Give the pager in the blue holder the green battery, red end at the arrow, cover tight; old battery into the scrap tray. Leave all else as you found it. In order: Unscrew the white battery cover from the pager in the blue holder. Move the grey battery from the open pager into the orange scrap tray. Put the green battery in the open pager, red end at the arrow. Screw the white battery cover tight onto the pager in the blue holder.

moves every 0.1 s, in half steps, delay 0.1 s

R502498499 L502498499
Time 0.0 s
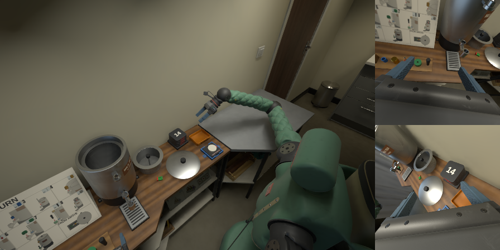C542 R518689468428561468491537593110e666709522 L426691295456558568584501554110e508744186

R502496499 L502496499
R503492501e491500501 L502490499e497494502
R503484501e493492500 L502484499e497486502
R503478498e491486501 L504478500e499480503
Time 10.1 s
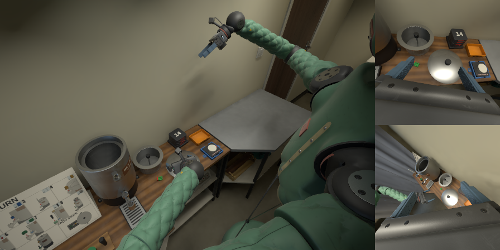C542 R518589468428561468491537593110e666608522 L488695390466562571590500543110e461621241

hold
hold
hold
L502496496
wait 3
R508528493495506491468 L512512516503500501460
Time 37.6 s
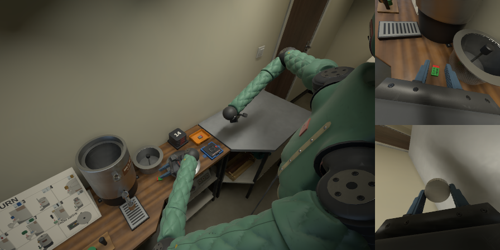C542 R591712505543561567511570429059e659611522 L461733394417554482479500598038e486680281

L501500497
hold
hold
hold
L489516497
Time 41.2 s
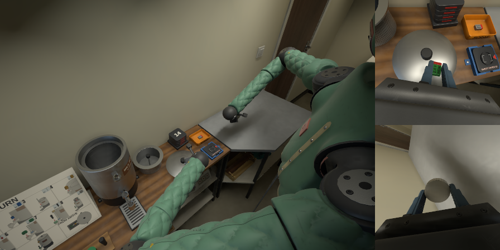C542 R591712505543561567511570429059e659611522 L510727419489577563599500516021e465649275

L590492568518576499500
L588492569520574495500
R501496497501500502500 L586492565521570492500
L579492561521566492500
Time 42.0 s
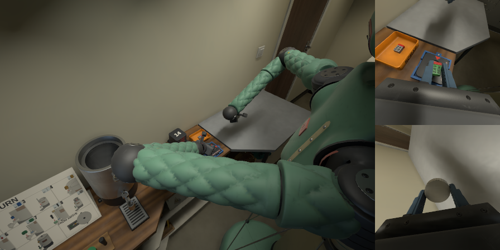C542 R590712505542561567510570429059e659611522 L543727446559555558570500429021e463610333

L518524515505518497500
L505524509503508498500
L499524503
L499518503
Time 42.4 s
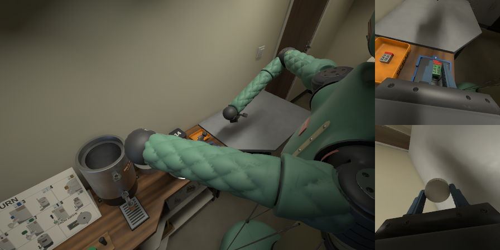C542 R590712505542561567510570429059e659611522 L545733448566553554563500423021e467613340

L501508502
hold
hold
hold
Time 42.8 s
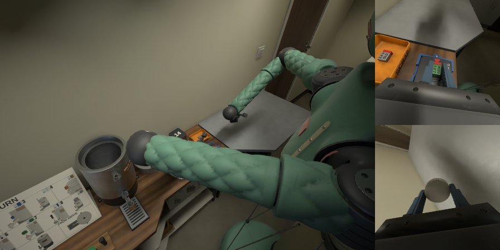C542 R591712505542561567510570429059e659611522 L545734449565553554563500423021e467614341

hold
hold
L497500495500498500500
L494502494
L497502495
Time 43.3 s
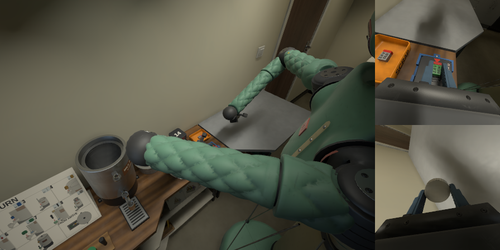C542 R590712505542561567510570429059e659611522 L544734448565553554564500423021e467615340

L501502497
L503506498
L503510498e507520505
L501506497e506518503
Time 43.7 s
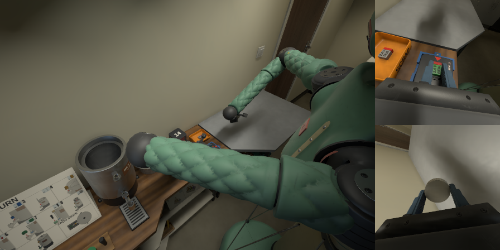C542 R590712505542561567510570429059e659611522 L544736448565553554564500423021e467617339

Le506504510
hold
hold
hold
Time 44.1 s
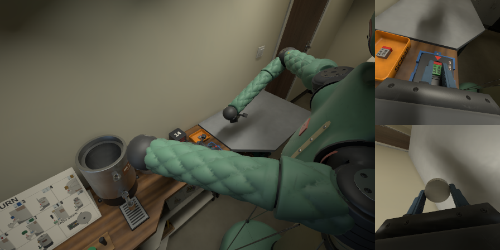C542 R590712505542561567510570429059e659611522 L544736448565553554564500423021e467617339

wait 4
L501498497500500500513
hold
hold
hold
R500496496
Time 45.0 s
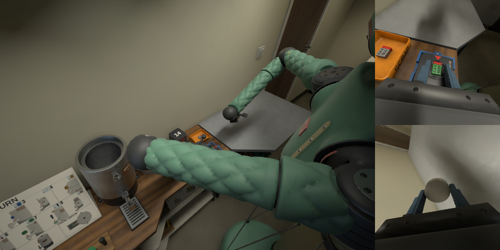C542 R590712505542561567510570429059e659611522 L544737448565553554564500423034e467617339

R485502479490498503500 L501486497
R467508455480496505500 L501474497
R449514432470492508500 L498460497500496500500
R435518415463490512500 L493446492500490500500
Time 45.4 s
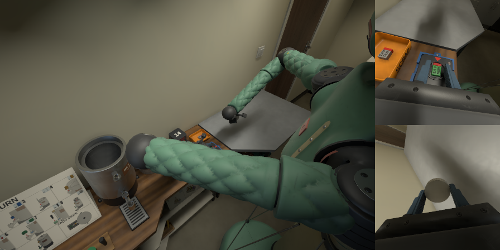C542 R585714499539569561510563423059e655613523 L544733448565553555564500424034e466614338

R427520406460488514500e451512503 L475434477500478500500
R424520405460486514500 L455430459498468501500
R429518409462486515500 L440444445498462501500
R431516413463486517500 L433460437499458503500
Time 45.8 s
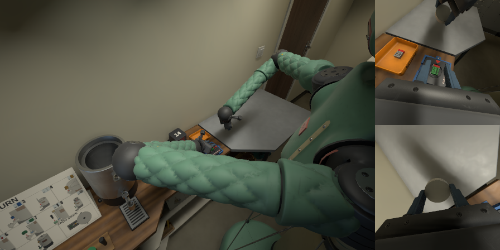C542 R570719480527587541513539409059e646616523 L537720443553554565578500437034e457614314

R433516416465486516500 L429470430500454500500e488576336
R434518414463486517500 L420470426500450500500e504582327
R431522413464486518500 L415472425498448501500e519582334
R432528415465484520500 L414474420498448501500e532576343
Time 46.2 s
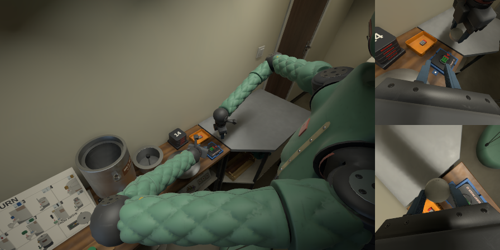C542 R555723461513597518520516403059e638621522 L520713427527555579595500468034e458631276

R444534431472488519500 L417474421500450500500e540566361
R461538453482492513500 L421474423500452500500e540552382
R480538474490496506500 L436478438498462501500e533534414
R494532490495498503500 L456484456500474500500e524522449
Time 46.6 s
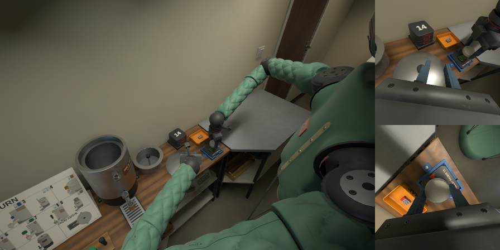C542 R544731448501600502527501404059e633626520 L502708411497557582600500504034e466642249

R499524498 L474488476500484500500
R502512499 L490496490500492500500
hold
R501498497
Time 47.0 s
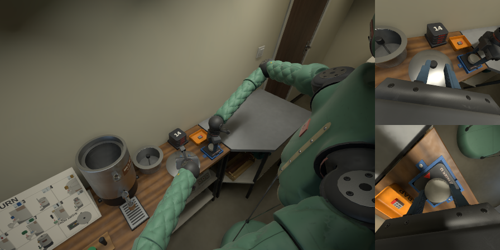C542 R543736448500600500527500404059e632628520 L497706406488557581599500514034e468644245

hold
hold
hold
hold
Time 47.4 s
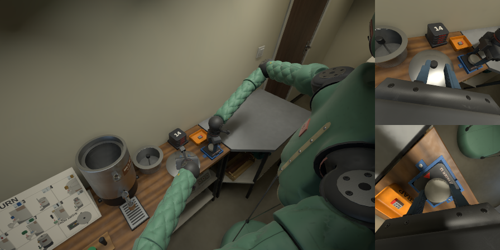C542 R543736447500600500527500404059e632628520 L497707406488557581599500514034e468644245

hold
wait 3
R499502498
R499508498
R500510500
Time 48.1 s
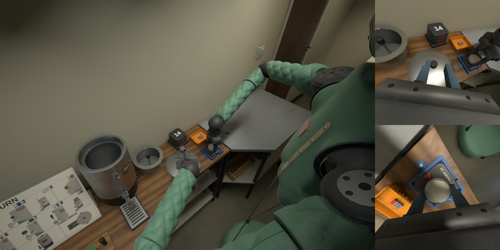C542 R543737448501600500527500404059e632629520 L497707406488557581599500514034e468644245

R502508499501504502500
R501504497501528502500
R502500496500556500500
R502500496500582500500
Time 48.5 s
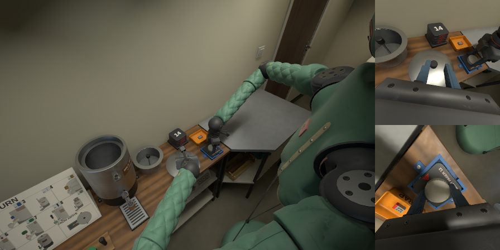C542 R543738448500600501506501400059e633631519 L497707406488557581599500514034e468644245

R502500496500602500500e505522493
R502500496500612500500
R502500496500612500500
R502500496500610500500
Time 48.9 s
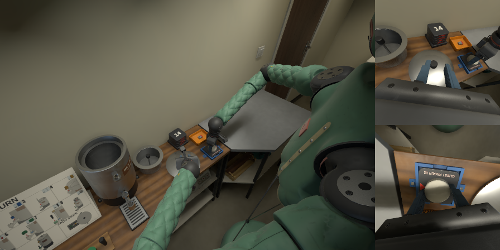C542 R543738448500600501432501426059e636635518 L497707406488557581599500514034e468644245

R502500496500612500500
R502500496500612500500e507522492
R501500497500610500500
R501500497500612500500
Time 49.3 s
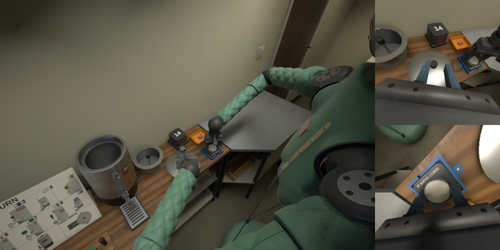C542 R543738448501600500400501501059e640640516 L497707406488557581599500514034e468644245

R501500497500612500500
R502500496500612500500
R502500496500612500500
R501500497500610500500e507526489
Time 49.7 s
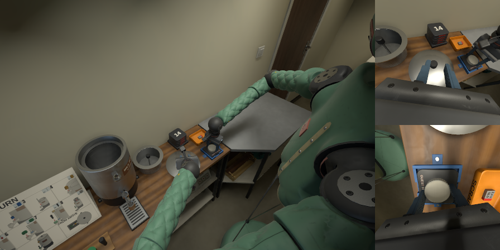C542 R543738448500600499435501576059e644645513 L497707406488557581599500514034e468644245

R501500497500610500500
R501500497500614500500
R501500497500612500500
R501500497500610500500
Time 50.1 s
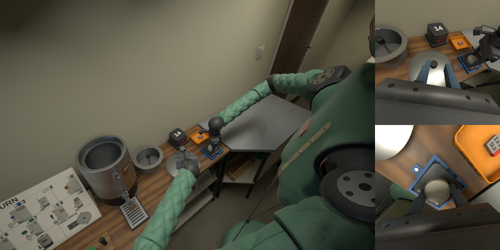C542 R543738448500600499514501599059e648651511 L497707406488557581599500514034e468644245

R501500497500612500500e509530483
R501500497500612500500
R501500497500612500500
R501500497500610500500
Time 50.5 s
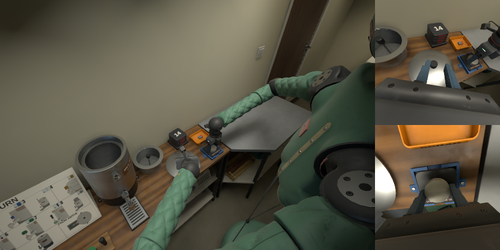C542 R543738448499600500583501556059e652657507 L497707406488557581599500514034e468644245

R501500497500614500500e509536476
R501498497500610500500
R501498497500606500500
R501500497500586500500
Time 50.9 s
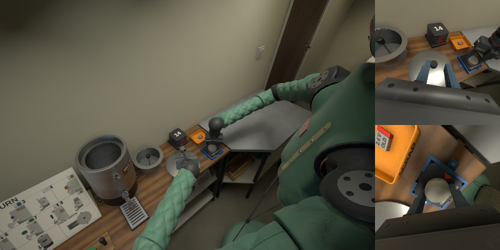C542 R543738448499600500597501476059e656664502 L497707406488557581599500514034e468644245

R501500497500562500500
R501498497500534500500
hold
hold
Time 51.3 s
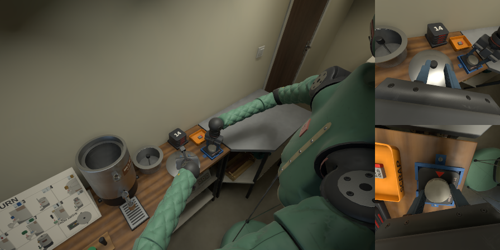C542 R543738448499600500586501448059e657667499 L497707406488557581599500514034e468644245

R502498499500500500510
hold
hold
R501498497
R501498497500494500500
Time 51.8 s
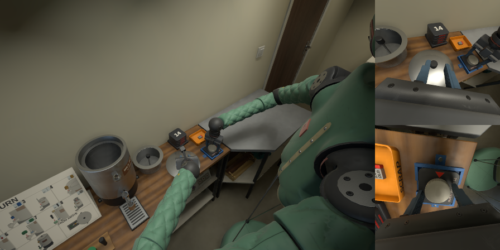C542 R543739448499600500586500448069e657667499 L497707406488557581599500514034e468644245

R501496497500472500500
R501496497500446500500e480480516
R501496497500420500500
R501498497500402500500
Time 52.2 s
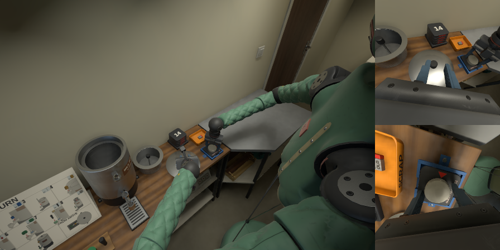C542 R543739448500600500597500475069e655663503 L497707406488557581599500514034e468644245

R501498497500392500500
R502496499500392500500
R501496497500394500500
R501496497501392502500e473472518
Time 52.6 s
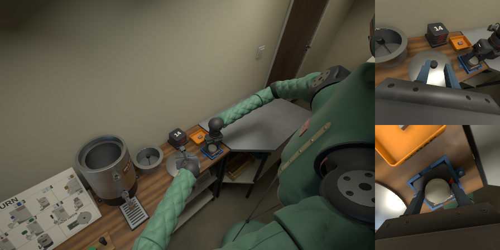C542 R543739448500600500585500552069e651656507 L497707406488557581599500514034e468644245

R501496497500394500500
R502496499500392500500
R501498497500396500500
R501496497500394500500
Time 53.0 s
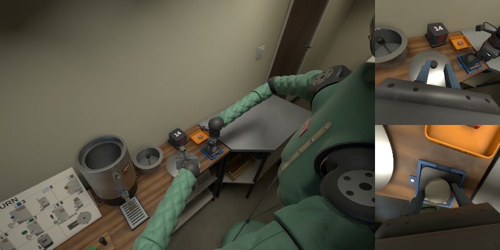C542 R543739448500600500521500598069e647650511 L497707406488557581599500514034e468644245

R501496497500392500500e474476515
R501496497500392500500
R502496499500394500500
R502498499500400500500
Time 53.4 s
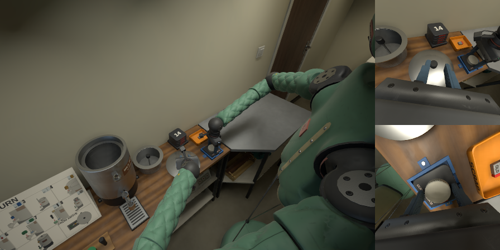C542 R543739447500600500444500583069e644645513 L497707406488557581599500514034e468644245

R502498499500414500500
R501496497500440500480
R501496497500468500500
hold
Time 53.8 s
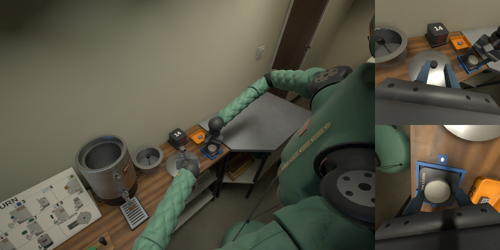C542 R543739448500600500408500540065e642643515 L497707406488557581599500514034e468644245

hold
R501498497500506500500
R501498497500528500500
R501498497500556500500e497510495
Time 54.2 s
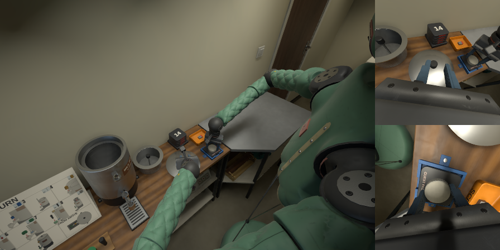C542 R543739448500600500409500542058e642643514 L497707406488557581599500514034e468644245

R501498497500584500500
R501498497500602500500
R502498496500610500500
R502498496500610500500
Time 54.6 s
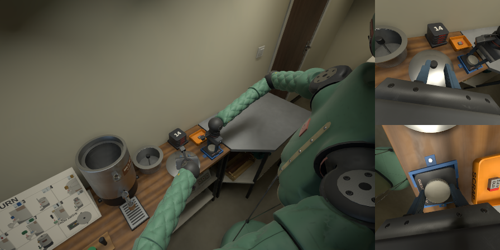C542 R543739448500600500454500589058e645647512 L497707406488557581599500514034e468644245

R501498497500612500500e506526487
R501498497500610500500
R501498497500612500500
R501498497500610500500
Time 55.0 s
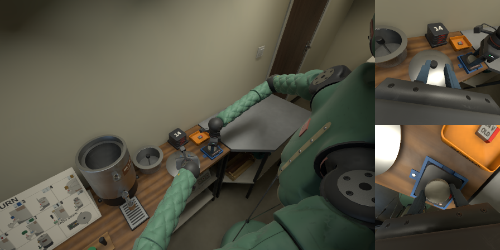C542 R543739448500600500535500594058e649653509 L497707406488557581599500514034e468644245

R501498497500614500500
R501498497500612500500
R501498497500616500500e510534478
R502498496500614500500
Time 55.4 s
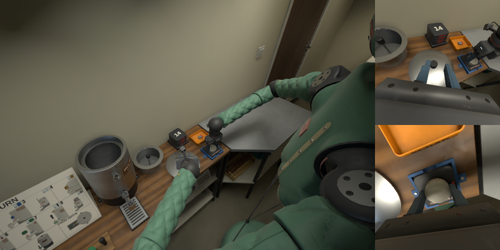C542 R543739448500600500594500535058e653659505 L497707406488557581599500514034e468644245

R501498497500618500500
R501498497500618500500
R501498497500602500500e510538473
R501498497500578500500
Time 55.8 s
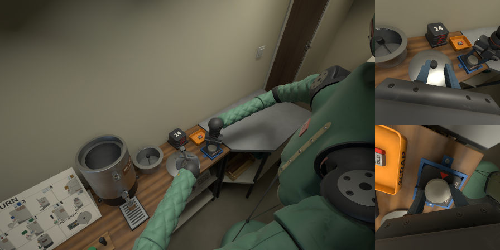C542 R543739448500600500587500451058e657667499 L497707406488557581599500514034e468644245

R501498497500546500510
R501498497500520500500
hold
hold
